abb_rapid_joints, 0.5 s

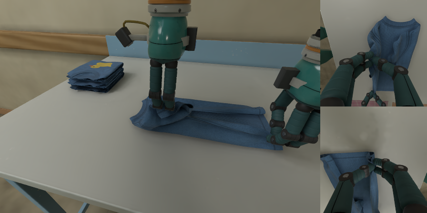R joints 74 51 -73 101 78 -82 -115, 444 -152 844, 0 0 -100, -100 -1 0, 0, tips 0 -6 143, 12 7 145, -12 7 145. L joints 94 44 -88 101 -89 74 77, 432 70 895, 0 0 -100, 100 1 0, 0, tips 0 5 143, 12 -8 145, -12 -7 145. Torso joints 483. Base. Head 14 35. Camera 193 22 1055, 79 20 -58, 25 -97 0
T_ROB_R: MoveAbsJ [74.0,50.6,-73.0,100.9,78.1,-81.5,-115.1], vmax, fine, tool0;
T_ROB_R: g_MoveTo 0.0;
T_ROB_R: Set_thumb [0.0,-5.6,142.5];
T_ROB_R: Set_index [11.5,6.6,144.9];
T_ROB_R: Set_middle [-11.5,6.7,145.0];
T_ROB_L: MoveAbsJ [94.3,43.6,-88.5,100.7,-89.0,73.9,76.6], vmax, fine, tool0;
T_ROB_L: g_MoveTo 0.0;
T_ROB_L: Set_thumb [0.0,5.1,142.6];
T_ROB_L: Set_index [11.5,-7.5,145.3];
T_ROB_L: Set_middle [-11.5,-7.4,145.4];
Set_torso [482.8];
Set_base [0.0,0.0,0.0];
Set_head [14.4,35.4];

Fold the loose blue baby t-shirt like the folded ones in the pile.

T_ROB_R: MoveAbsJ [74.0,49.8,-73.0,99.1,78.1,-81.3,-116.2], vmax, fine, tool0;
T_ROB_R: Set_thumb [0.0,3.4,138.1];
T_ROB_R: Set_index [11.5,-0.6,141.3];
T_ROB_R: Set_middle [-11.5,-1.6,141.6];
T_ROB_L: MoveAbsJ [93.7,42.1,-88.5,96.0,-88.7,73.8,73.2], vmax, fine, tool0;
T_ROB_L: Set_thumb [0.0,-4.1,138.2];
T_ROB_L: Set_index [11.5,1.1,141.7];
T_ROB_L: Set_middle [-11.5,1.1,141.9];
Set_base [-0.1,-0.1,0.0];
